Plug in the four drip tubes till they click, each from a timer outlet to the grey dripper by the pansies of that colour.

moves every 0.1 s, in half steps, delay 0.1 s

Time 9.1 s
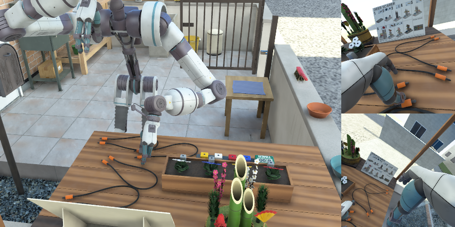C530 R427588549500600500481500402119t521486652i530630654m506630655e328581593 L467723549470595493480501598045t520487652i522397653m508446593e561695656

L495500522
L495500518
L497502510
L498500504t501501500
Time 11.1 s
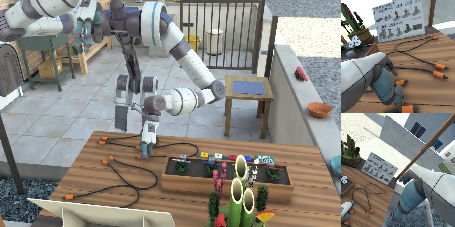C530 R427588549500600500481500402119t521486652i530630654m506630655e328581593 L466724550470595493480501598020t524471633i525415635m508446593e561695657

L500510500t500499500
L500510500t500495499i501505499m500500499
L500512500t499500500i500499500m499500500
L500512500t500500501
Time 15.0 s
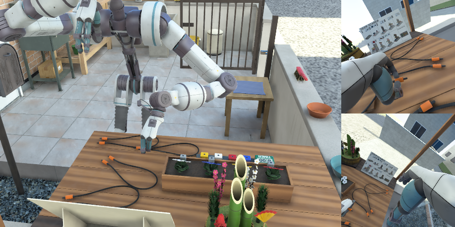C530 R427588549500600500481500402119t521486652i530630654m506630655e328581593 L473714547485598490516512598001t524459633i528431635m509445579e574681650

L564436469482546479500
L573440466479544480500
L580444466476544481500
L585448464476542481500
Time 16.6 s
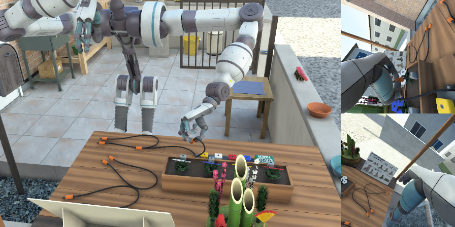C530 R427588549500600500481500402119t521486652i530630654m506630655e328581593 L525685521500576435592526530002t525459633i527430636m509444578e601589643

L538498484479518489500
L554500479467524485500
L558508481461528484500i501506497m500500501
L553514481459528483500
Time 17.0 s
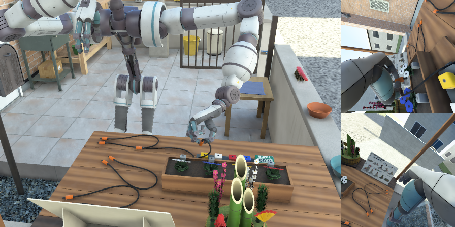C530 R426588549500600500481500402119t521486652i530630654m506630655e327580593 L534684517495562421597521511002t525459633i527430636m509444578e598581639

L543516483459524483500
L533520488462522486500i501505497e513566514
L522516493471516491500
L514514496479510493500e506542506
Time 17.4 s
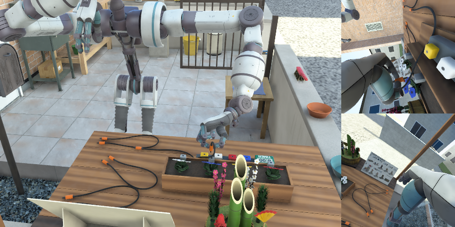C530 R427588549500600500481500402119t521486652i530630654m506630655e328581593 L542687513485538409599510488002t525459633i528430636m509444579e600592640

Re503500499 L506504494487506495500e502522501
L503506499e502512501
Le502504501
hold
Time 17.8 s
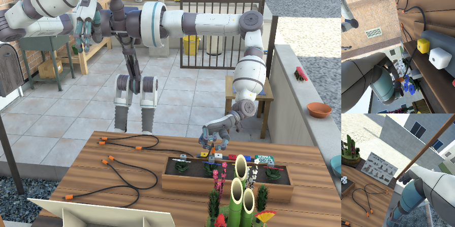C530 R427588549500600500481500402119t521486652i530630654m506630655e328581592 L543688512482531407598507484002t525459633i528430636m509444579e601598641

hold
hold
hold
hold
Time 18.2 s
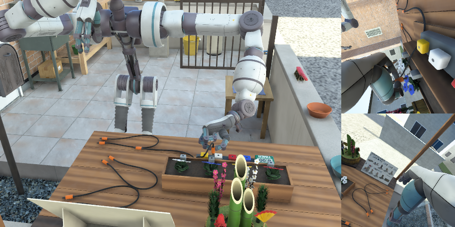C530 R427588549500600500481500402119t521486652i530630654m506630655e328581592 L543688512483531407598507484002t525459633i528430636m509444579e601598641

hold
L498500499499500502500
L496506498e500512500
Re499496502 L496512500496500503500e499518497
L496512498e496514495
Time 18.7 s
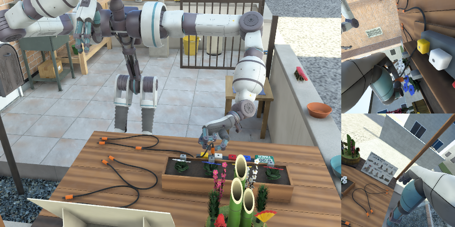C530 R427588549500600500481500402119t521486652i530630654m506630655e328581592 L543688512482531406598508484002t525459633i528430636m509444579e601599641

L498510499498500504500e496506491
L499512502
L499508502
L498502499
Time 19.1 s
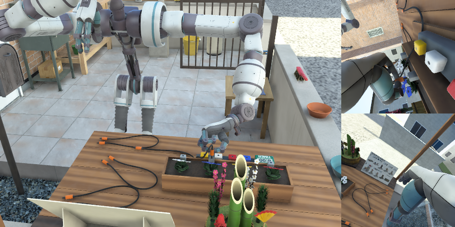C530 R427588549500600500481500402119t521486652i530630654m506630655e328581593 L542691512482529406598510484002t525459633i528430636m509444579e600601639

L500506500
L500506500
L500506500
hold
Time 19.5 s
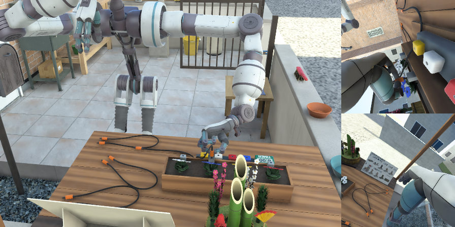C530 R427588549500600500481500402119t521486652i530630654m506630655e328581593 L542692512482529406598509484002t525459633i528430636m509444579e600600638

hold
Lt501494498i501507497
Lt502489496i502511494m500501501
L502506501500500504500t502487495i502513493
L503510499501500507500t502486494i502514492
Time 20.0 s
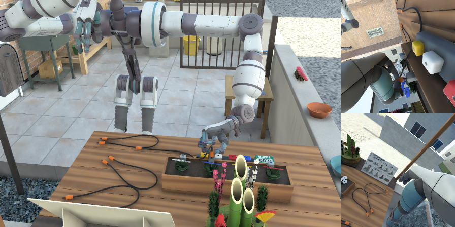C530 R427588549500600500481500402119t521486652i530630654m506630655e328581593 L542692512481529406598510484001t525459633i528431635m509444579e600600638

L503514499501500507500t503484493i503515491m500500499
L501516498501500507500t504481492i504518490
L500520500501500510500t504479490i504520488
L503520499501500510500t505476487i505522485
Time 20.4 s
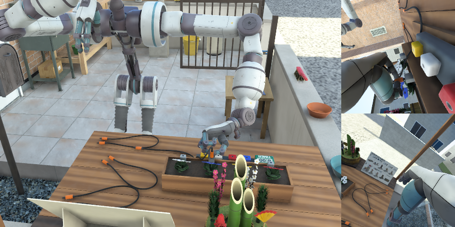C530 R427588550500600500481500402119t521486652i530630654m506630655e328581593 L542694512479528406597516483000t523458633i527431635m509445579e598599634

L504522500501500507500t507473485i506524483
L503524499501498507500t508471483i506527481
L502528501501498510500t507472483
L504530500502500508500
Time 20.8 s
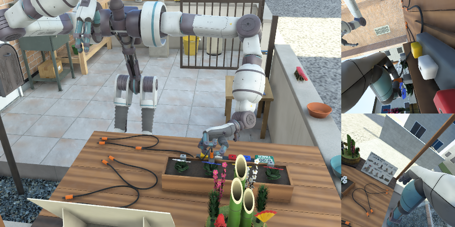C530 R426588550500600500481500402119t521486652i530630654m506630655e328581593 L542695512478527406596522484000t520457632i527431635m509445579e597599630

L504528500502500505500
hold
hold
hold
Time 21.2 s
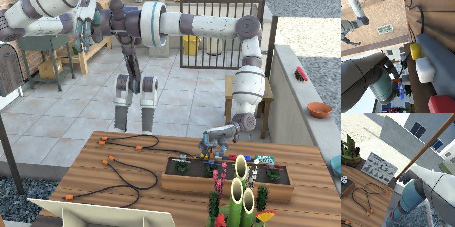C530 R426588550500600500481500402119t521486652i530630654m506630655e327581593 L542696512477527407595525484000t516456631i527431635m509445579e596600628

hold
L505518498
L506516497
L508514498502500501500
L508512498
hold
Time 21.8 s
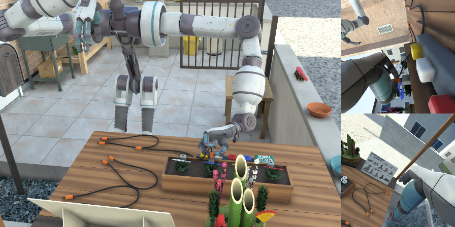C530 R426588550500600500481500402119t521486652i530630654m506630655e327581593 L542696512477528407595526484000t516455631i527431635m509445579e596600628

L509514500499500502500
hold
L510518503
L510520503500500500500
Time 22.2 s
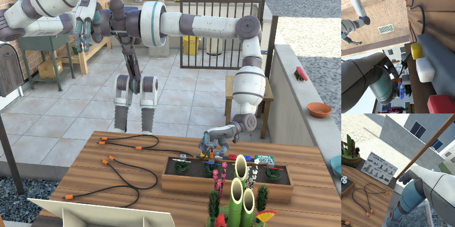C530 R426588550500600500481500402119t521486652i530630654m506630655e327581593 L542696512476527407595527484000t516455632i527431636m509445579e596600628

L510522503
L510524503502500501500
L511526501
L509526500
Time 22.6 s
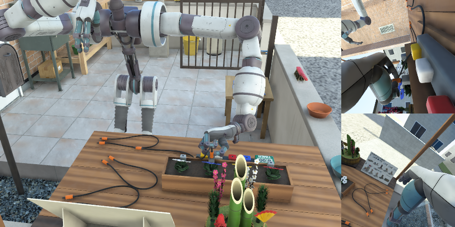C530 R426588550500600500481500402119t521486652i530630654m506630655e327581593 L542696512475526407594529483000t516455632i527431636m509445579e595600627

L509528500
hold
hold
hold
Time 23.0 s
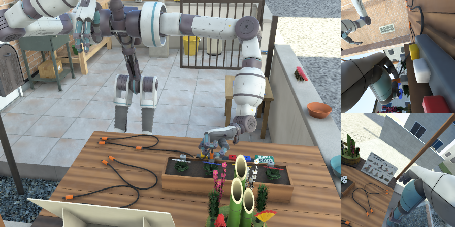C530 R426588550500600500481500402119t521486652i530630654m506630655e328581593 L542697512475527407594529483000t516455632i527431636m509445579e595601626

hold
L507516499499498493500t511477487i505525483m500499500
L504510500499498486500t511481490i505522486m500499499
L504506500499500481500t510484492i504518489
L504502500497500480500t509487494i503516491
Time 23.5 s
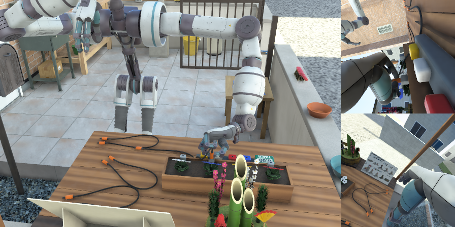C530 R426588550500600500481500402119t521486652i530630654m506630655e328581593 L542697512477527406596524484000t517456632i527431636m509444578e596600628

L503498499496500482500t508488495i503514492
L501496498498500483500t507489495i503513493
Lt505489495i502512493m500500501
L503500499500500496500t503490495
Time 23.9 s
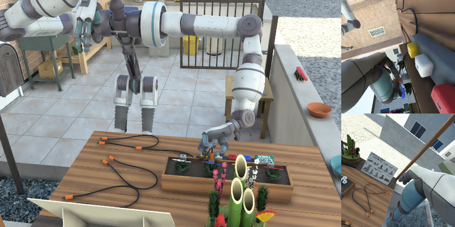C530 R427588549500600500481500402119t521486652i530630654m506630655e328581593 L542696512481528406598511483000t521457633i529431636m509444578e598600634

Li499511494
hold
Lt502493497i501508496
Lt501497499i501503499
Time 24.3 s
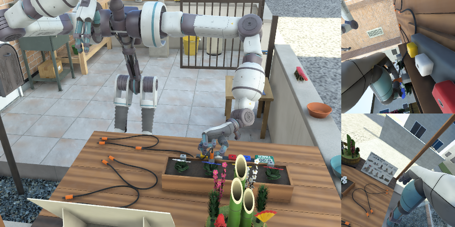C530 R427588549500600500481500402119t521486652i530630654m506630655e328580593 L542697512481528406598509483000t521458633i527431636m509444579e598600634

L504498500t501500500i502500500
L504500502t501500500i501500500
L502500501t500501500i501500499
Lt500502500
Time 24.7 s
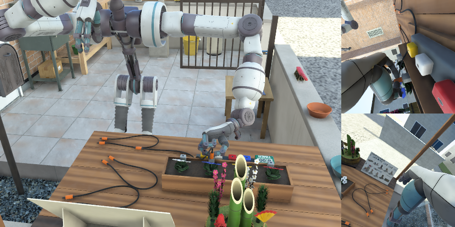C530 R427588549500600500481500402119t521486652i530630654m506630655e328580593 L543696513481528406598509483002t522458633i529429637m509444579e599600635

Lt500504500i500498499
Lt501506500i499492499m500501504
Lt502508500i499487499m500502509
Lt502508500i497489499m500502509
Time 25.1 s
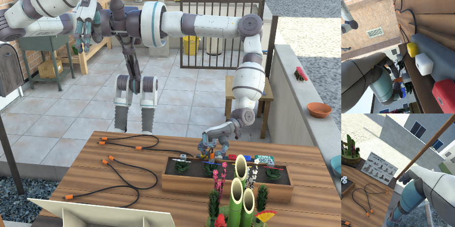C530 R427588549500600500481500402119t521486652i530630654m506630655e328580593 L543696513481528406598509483008t522462633i529425636m509444580e599600635

Li497495500m500500507e498492495
Lt501501500m500500505e494484486
Lm500500504e493480480
L501500503e491476479
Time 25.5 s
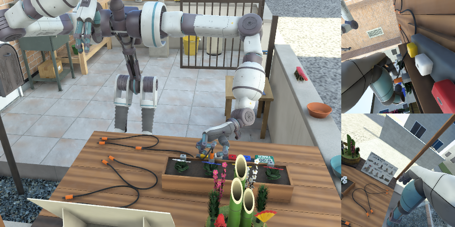C530 R427588549500600500481500402119t521486652i530630654m506630655e328581593 L543696513481528406598509483019t524470633i526415635m509446590e598599634

L500500513510498503500e499478497
Re499496502 L500498525520494506500e501468510
L500502538530490507500e493446501
L498500546535486510500e485424490
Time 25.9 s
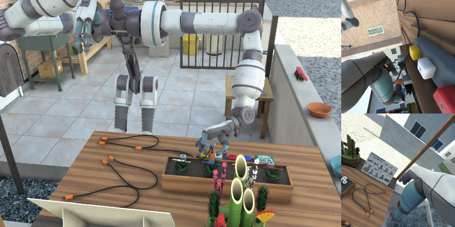C530 R427588549500600500481500402119t521486652i530630654m506630655e327580593 L543696515483534408598512486018t524469633i526415635m509446592e597593633

L492496548539484512500e485422494
L482504554545482513500e484430496
L472500553546480516500e480430491
L465506556548478517500
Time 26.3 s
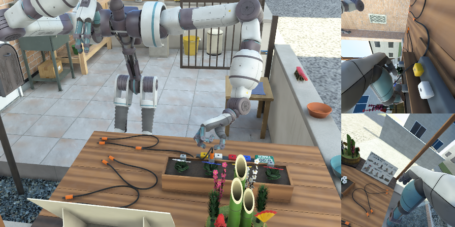C530 R427588549500600500481500402119t521486652i530630654m506630655e327580593 L541697527489559420597522503018t524469633i526415635m509446593e594578632

L457504554546476516500
L447506549545476517500
L439510546544474519500e483472484
L431512544544472519500e489484487
